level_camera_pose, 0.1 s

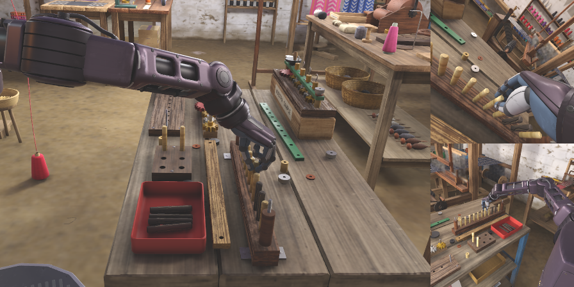R 99 386 707, 0 100 0, 100 0 6, 2, tips 12 32 104, 21 49 105, 5 44 105, -9 36 47, -17 34 44. Base. Camera 482, 2 43 90, 100 -5 0
R525597427500600500600500506002t500500500i500500500m500500500r500500500l500500500 B500500500

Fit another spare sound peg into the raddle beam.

R524598426500600500600499506000t501509497i498494498m500497499r500499500l501500500
